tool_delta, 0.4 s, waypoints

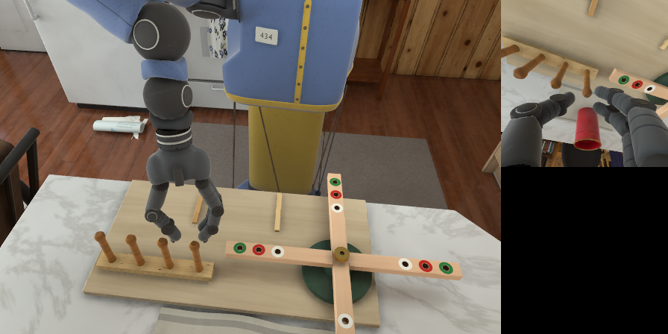R -120 599 409, 6 94 -34, 99 0 17, 32, tips 0 -28 177, 15 27 178, -15 26 178. Base. Camera 764, 0 72 69, 100 0 0

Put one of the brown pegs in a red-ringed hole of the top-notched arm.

R501499526500500500493t500505500i500495500m500496500 B500500500
